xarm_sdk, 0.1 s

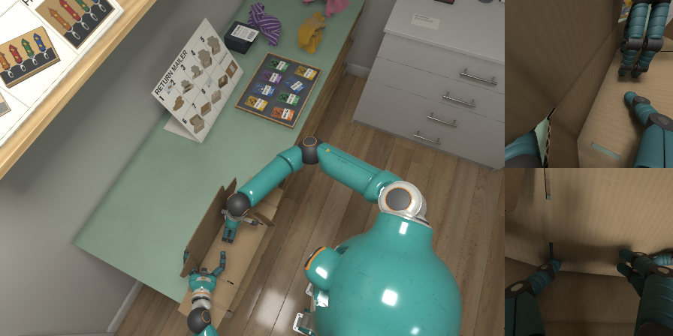R 486 -60 870, 19 8 -98, -22 97 3, 84, tips 0 -51 146, 12 51 146, -12 50 147. L 521 71 881, 44 -81 -39, -89 -37 -26, 106, tips 0 62 145, 12 -61 147, -12 -61 147. Base. Camera 218 178 2032, 23 -37 -90, -90 -43 -5
right.set_servo_cartesian([486.3, -60.2, 870.2, 178.0, 11.4, -167.6])
right.set_gripper_position(567)
right.move_thumb(0.0, -50.6, 145.6)
right.move_index(11.5, 51.3, 146.5)
right.move_middle(-11.5, 50.1, 146.9)
left.set_servo_cartesian([520.6, 71.3, 880.9, -146.4, -62.3, -98.1])
left.set_gripper_position(715)
left.move_thumb(0.0, 61.9, 145.3)
left.move_index(11.5, -61.2, 146.8)
left.move_middle(-11.5, -61.4, 146.8)
base.move(0.0, 0.0, 0.0)

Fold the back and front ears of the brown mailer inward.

right.set_servo_cartesian([489.5, -62.2, 862.0, 177.9, 11.6, -167.6])
right.set_gripper_position(582)
right.move_thumb(0.0, -53.0, 146.0)
right.move_index(11.5, 50.8, 147.0)
right.move_middle(-11.5, 50.4, 146.9)
left.set_servo_cartesian([522.6, 70.5, 876.8, -145.0, -61.0, -99.0])
left.set_gripper_position(716)
left.move_thumb(0.0, 62.8, 146.3)
left.move_index(11.5, -61.4, 147.3)
left.move_middle(-11.5, -60.8, 146.5)
base.move(0.0, -0.1, 0.0)
